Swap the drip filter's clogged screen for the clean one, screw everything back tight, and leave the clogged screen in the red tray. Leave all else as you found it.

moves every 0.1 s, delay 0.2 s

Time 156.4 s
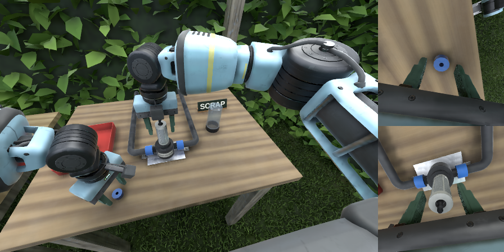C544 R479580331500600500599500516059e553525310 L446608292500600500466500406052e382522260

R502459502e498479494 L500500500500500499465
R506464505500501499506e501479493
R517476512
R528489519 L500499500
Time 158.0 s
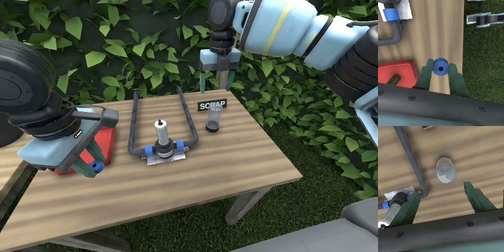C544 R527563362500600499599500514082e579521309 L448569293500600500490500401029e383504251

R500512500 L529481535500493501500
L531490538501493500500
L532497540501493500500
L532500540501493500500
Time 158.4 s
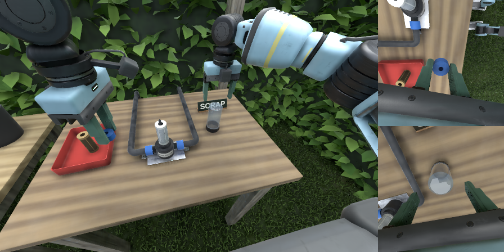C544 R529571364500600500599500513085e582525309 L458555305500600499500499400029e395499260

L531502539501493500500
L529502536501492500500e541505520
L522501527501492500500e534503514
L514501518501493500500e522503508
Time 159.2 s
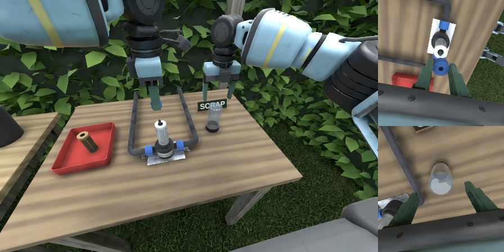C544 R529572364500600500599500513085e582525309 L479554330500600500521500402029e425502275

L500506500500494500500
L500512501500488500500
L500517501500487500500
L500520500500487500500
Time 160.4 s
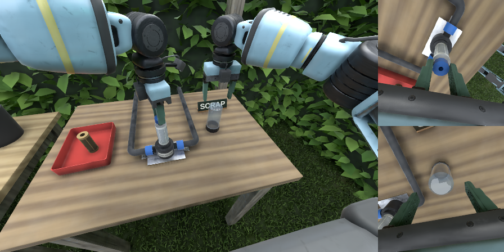C544 R529571364500600500599500513085e582525309 L479568330500600500546500411029e424506277

L500501501500553499500e495511504
L500501501500555499500
L500501501499556499500e497509503
L500501501499556500500
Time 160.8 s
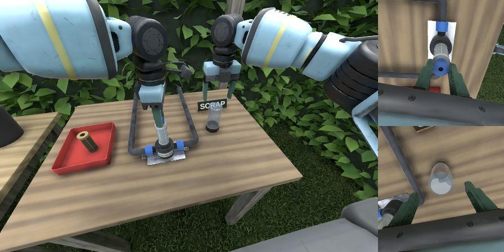C544 R529571364500600500599500513085e582525309 L479569330500600500493500400028e422510279

L500501502500555500500
L500501502499556499500e498510503
L501501502499556499500
L501501502500556500500e498509502
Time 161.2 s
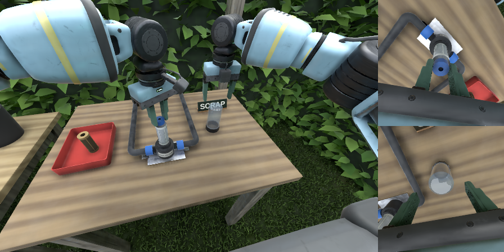C544 R529571364500600500599500513085e582525309 L479570330500600500422500438028e420514280

L501501502500555500500
L501501502500555499500e499507502
L502501503500556499500
L502501502500556499500e500506502
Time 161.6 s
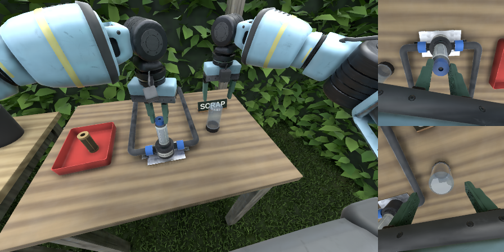C544 R529571364500600500599500513085e582525309 L479570330500600500401500516028e420518281

L502501502500556499500
L502501502500556499500
L503501502500556499500e500508502
L503501502500556499500
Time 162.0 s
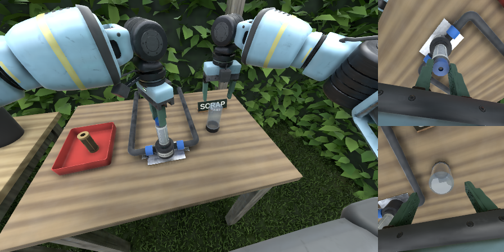C544 R529571364500600500599500513085e582525309 L479570330499600500446500584028e419521282

L503501501500556499500e501505502
L503501501499556499500
L503501501499556499500e500506501
L502501501499556499500
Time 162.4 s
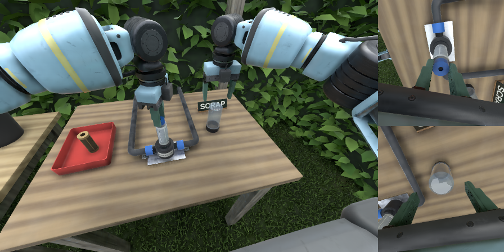C544 R529571364500600500599500513085e582525309 L479570330499600500526500597028e419523282

L502501501499556499500e499504500
L502501501499556499500
L502501500499555499500
L502501500499555499500e501504502
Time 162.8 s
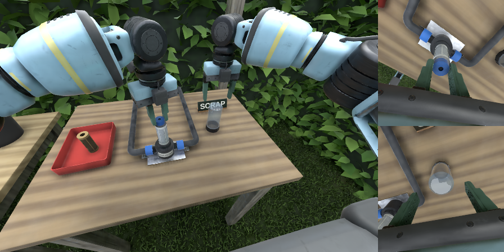C544 R529571364500600500599500513085e582525309 L479570330499600500589500545028e419525283

L502501500500556499500
L502501500500552499500
L501501501500533499500
hold
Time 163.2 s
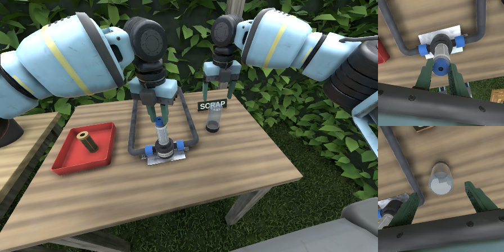C544 R529571364500600500599500513085e582525309 L479570330500600500594500465028e419527283

hold
L501501501500501500500
hold
hold
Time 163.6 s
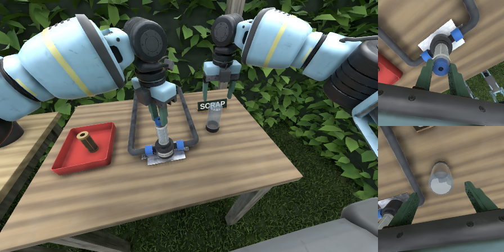C544 R529571364500600500599500513085e582525309 L479570330500600500580500440028e419528283

L501501500500500500514
Le499497499
hold
hold
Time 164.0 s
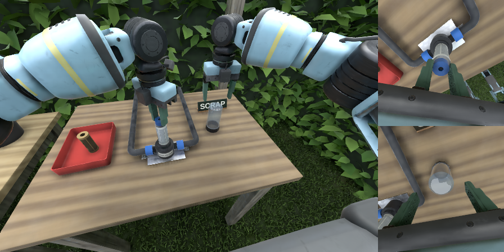C544 R529571364500600500599500513085e582525309 L479570330500600500579501439035e419528283

L500499500500496499500
L500500501500477500500
L500501501500456500500
L500501500500447500500e500496500
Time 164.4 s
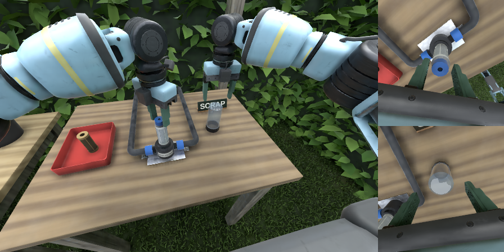C544 R529571364500600500599500513085e582525309 L479570330500600500581500441042e419527283

L500500500500445500500
L500499500500445501500e500495499
L500500500500445501500
Re500499500 L500500500501445500500e500493498
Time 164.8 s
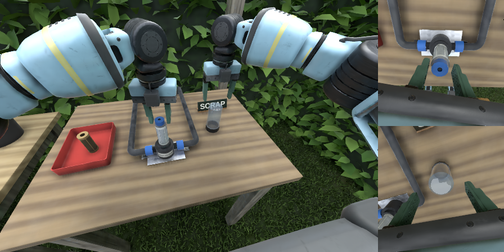C544 R529571364500600500599500513085e582525309 L479570331500600500599500510042e419527283

L500501499500445500500
L499499500500445500500
L500499500500445501500e502493499
L500500500500445501500
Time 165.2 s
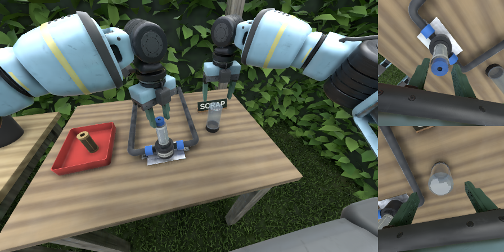C544 R529572364500600500599500513085e582525309 L479570330500600500550500586042e419524283

L500500500501445500500
L500501500500445500500e499495498
L500500500500445500500
L500500500500445501500e501493498
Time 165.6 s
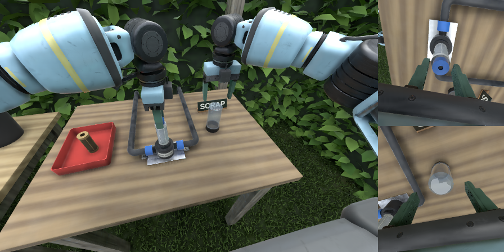C544 R529571364500600500599500513085e582525309 L479570330500600500480500598042e419523282

L500500500500445501500
L500500500500445500500e501492498
L500500500501445500500
L499500500500445501500
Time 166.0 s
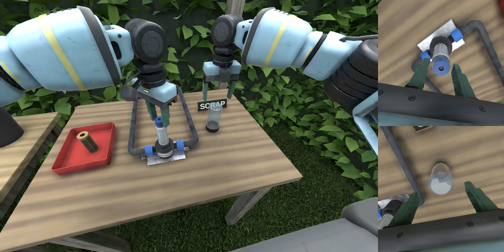C544 R529571364500600500599500513085e582525309 L479570330500600500414500551042e420520282

L500500500500445500500e502492498
L500500500501445500500
L500500500500445500500
L500500500500445500500e503490497
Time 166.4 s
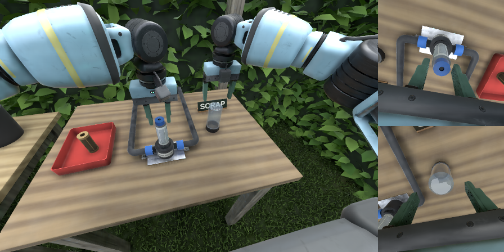C544 R529571364500600500599500513085e582525309 L479570330500600500405500470042e420516281

L500500500500445501500
L500499500501445501500
L500500500501445500500e502491497
L500500500500445500500
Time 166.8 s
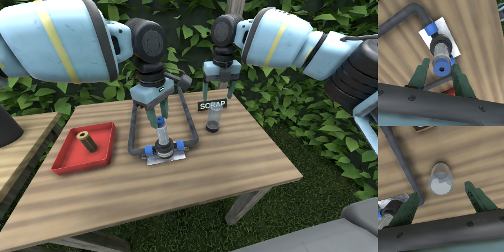C544 R529571364500600500599500513085e582525309 L479570330500600500458500409042e421512279

L500500500500449500500e505490497
L500500500500468500500
hold
hold
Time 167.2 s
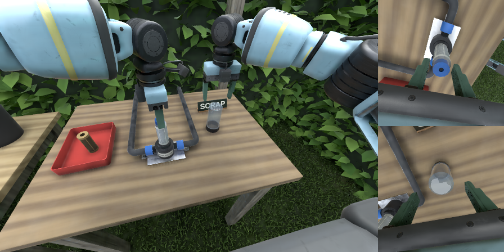C544 R529571364500600500599500513085e582525309 L479570330500600500543500410042e423508278

L499500500500500500460
L500500500500500500460
L500500500500500500463
hold
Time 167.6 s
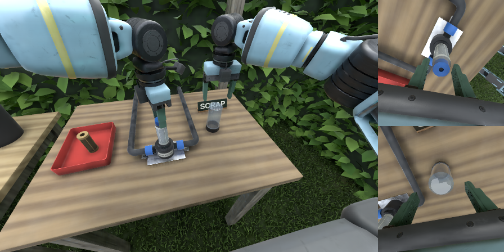C544 R529571364500600500599500513085e582525309 L479570330500600500546500411037e423508278

L500500501500504500500
L500500500500524500500
L500500501500544500500e498507503
L500500501500553500500
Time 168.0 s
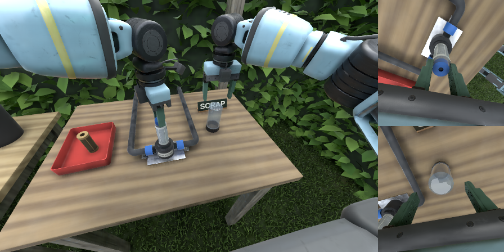C544 R529571364500600500599500513085e582525309 L479570330500600500544500410029e423508278

L500500501500555499500
L500500501500555499500e496508502
L500500501500555499500
L500500501500555500500
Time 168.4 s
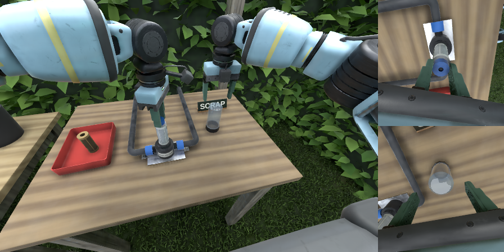C544 R529571364500600500599500513085e582525309 L479570330500600500472500404029e421512279

L500500501500555499500e498508503
L500500502500555499500
L500500502500555500500
L500500502500555499500e499507502
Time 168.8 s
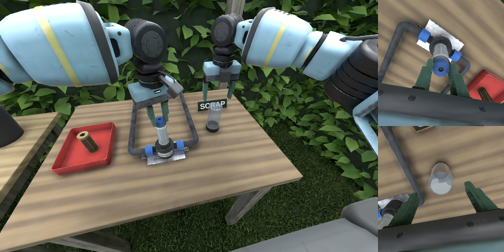C544 R529571364500600500599500513085e582525309 L479571330500600500410500456029e420516280

L501500502499555499500
L501500502500555499500
L501500502500555499500e499507502
L501500502500555499500
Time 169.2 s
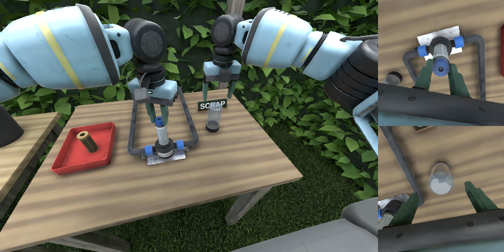C544 R529571364500600500599500513085e582525309 L479570330499600500407500537029e419519281

L501500501500555499500e500505502
L501500501499555499500
L501500501499556499500e501506502
L501500501499556499500
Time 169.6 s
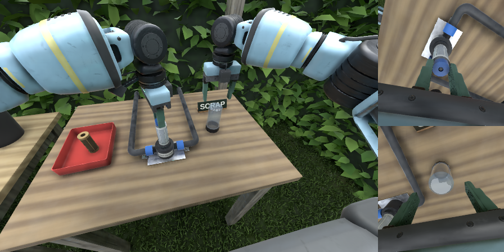C544 R529572364500600500599500513085e582525309 L479571330499600500465499594029e419522282

L501500501499555499500e500505501
L501500501499555499500
L501500501499555500500e502502501
L501500501499555500500
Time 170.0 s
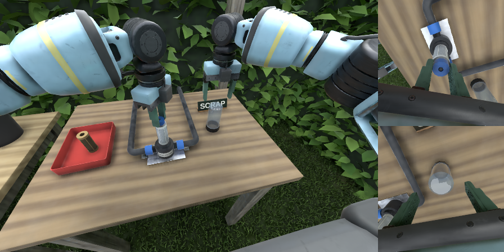C544 R529571364500600500599500513085e582525309 L479570330500600500555500583029e418525283

L501500500500555500500
L501500500500555500500e501504502
L501500500499555500500
L501500500499555499500e501503501
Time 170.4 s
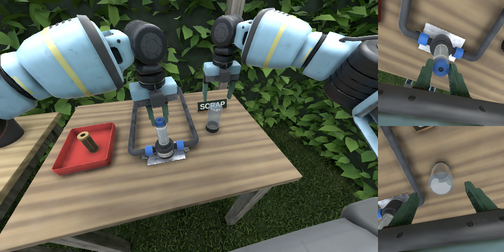C544 R529572364500600500599500513085e582525309 L479571330500600500597500525029e419527283

L501500500500551499500
L500500500500532500500
L500500500500512500500
hold
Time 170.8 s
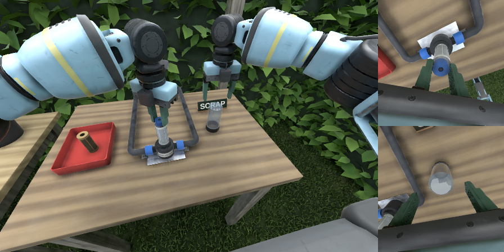C544 R529571364500600500599500513085e582525309 L479571330500600500585500448029e419528283

hold
L500500500500500500513
hold
hold
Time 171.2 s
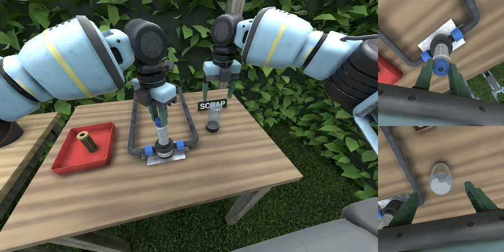C544 R529571364500600500599500513085e582525309 L479571330500600500579501439029e419528283

hold
L500500500500496500500
L500500500500476500500
L500500500500456500500e499495499
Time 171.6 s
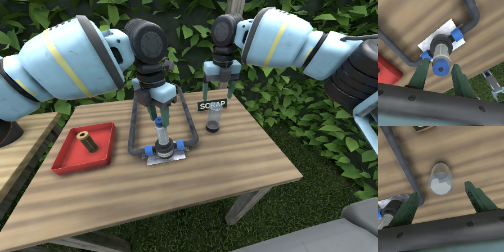C544 R529571364500600500599500513085e582525309 L479571330500600500579501439042e419528283

L500500500500447500500
L500500501500445500500
L500500500500445500500e500496500
L500500500501445501500
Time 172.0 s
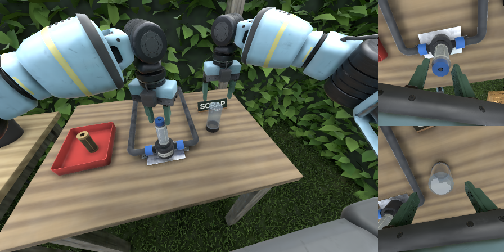C544 R529571364500600500599500513085e582525309 L479571330500600500599500490042e419527283

L500500500501445501500e501494498
L501501500500445500500
L500499500500445500500e501494499
L500500500500445500500
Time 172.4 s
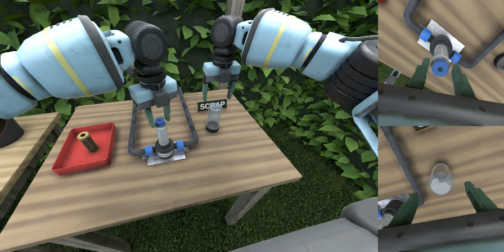C544 R529572364500600500599500513085e582525309 L479572331500600500575500567042e419526283

L500499500500445500500
R500498500 L500499500500445501500e500494498
L500501500500445501500
L500500500501445500500e501492499
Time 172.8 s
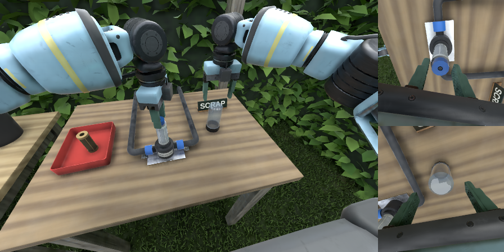C544 R529571364500600500599500513085e582524309 L479570330500600500501500600042e419523282

L500501500500445500500
L500499500500445500500e501492498
L500500500500445501500
L500500500501445501500
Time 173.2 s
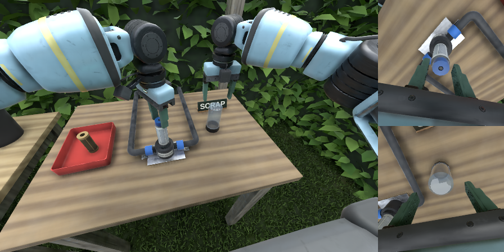C544 R529572364500600500599500513085e582525309 L479571330500600500426500567042e419521282

L500500500500445500500e501493498
L500500500500445500500
L500500500501445500500e502491498
L500500500501445500500
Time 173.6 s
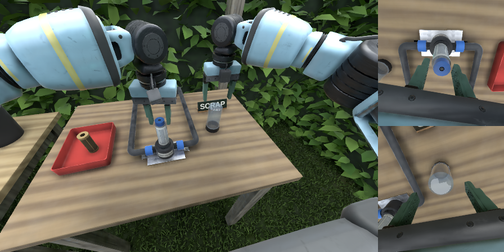C544 R529571364500600500599500513085e582525309 L479571330500600500402500480042e420517281

L499499500500445500500
L499500500500445500500e503489497
L500500500500445500500
L501500499500445501500
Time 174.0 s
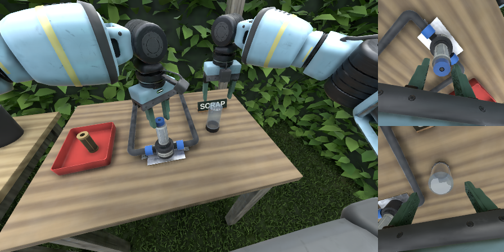C544 R529571364500600500599500513085e582525309 L479571330500600500440500420042e420515280

L500500500500445501500e504491497
L500499500501449500500
L500500500501468500500
L500501500500489500500
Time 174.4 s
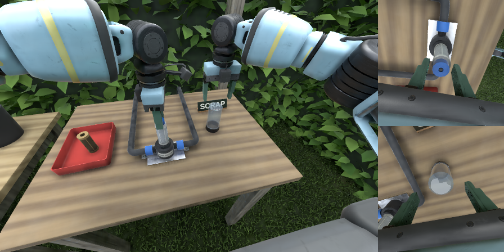C544 R529571364500600500599500513085e582525309 L479571330500600500519500402042e422510279

hold
L500500500500500500460
L500499500500501500460
L500499500500501500467
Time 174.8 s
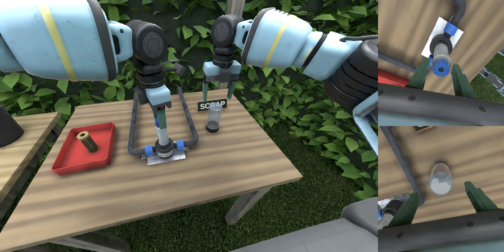C544 R529572364500600500599500513085e582525309 L479571330500600500547500411041e422509278

hold
L500499500500504500500
L500499500500523500500e499503501
L500499500500543500500
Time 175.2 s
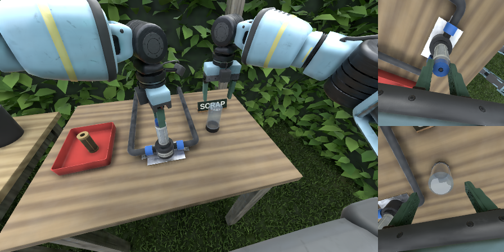C544 R529571364500600500599500513085e582525309 L479571330500600500546500411027e422509278

L500500501500553499500e497508503
L499500501499555499500
L499500501499555499500
L499500501499555499500e497508502
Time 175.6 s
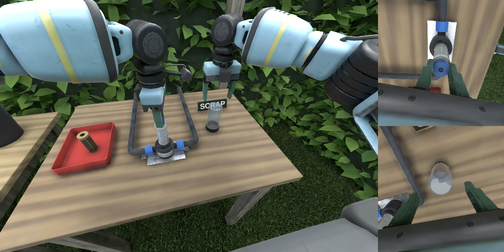C544 R529571364500600500599500513085e582525309 L479571330500600500482500402027e421513280

L500500501499555500500
L500500502499555500500
L500500502499555500500e499508502
L500500502499555500500
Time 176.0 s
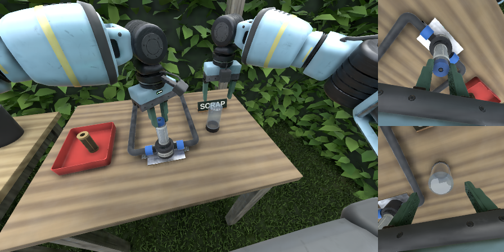C544 R529571364500600500599500513085e582525309 L479571330500600501421500438027e420515280

L500500502499555500500
L500500502499555500500e501506502
L501500502500555500500
L501500502500555500500
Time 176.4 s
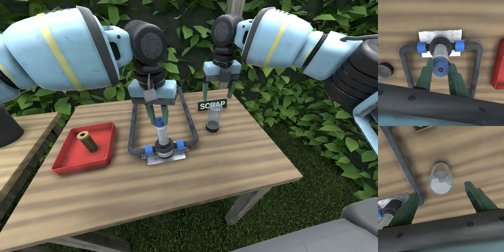C544 R529571364500600500599500513085e582525309 L479571330500600500401500517027e419519281

L501500502500555499500e501504502
L502500502500555499500
L502500502499555499500
L502500501499555499500
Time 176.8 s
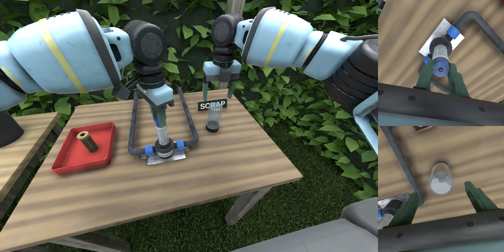C544 R529571364500600500599500513085e582525309 L479571330500600500446500584027e419522282

L502500501499555499500e501503501
L502500501499555499500
L502500501499555499500
L502500500499555499500
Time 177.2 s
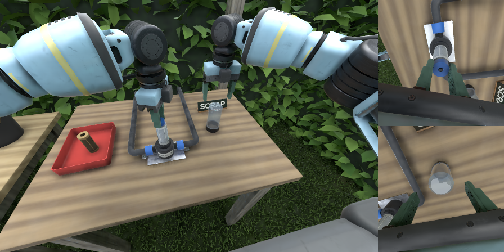C544 R529572364500600500599500513085e582525309 L479572330499600501536500593027e419525283

L502500500498555499500e501504502
L502500500498556499500
L501500500499556500500e501501501
L501500500499555500500
